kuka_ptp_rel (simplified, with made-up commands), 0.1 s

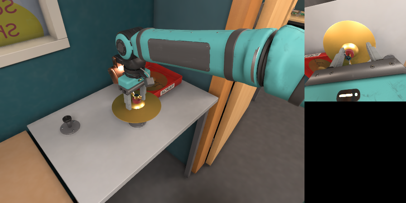R joints 21 0 104 0 76 -7, 615 -210 143, 0 0 -100, 24 97 0, 64. Camera 329 241 587, 33 -69 -64, -89 -45 2

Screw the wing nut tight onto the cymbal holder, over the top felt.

PTP_REL {A1 -0.82, A2 0.46, A3 -0.42, A4 -0.06, A5 -0.16, A6 -3.00}
GRIP(64.3)
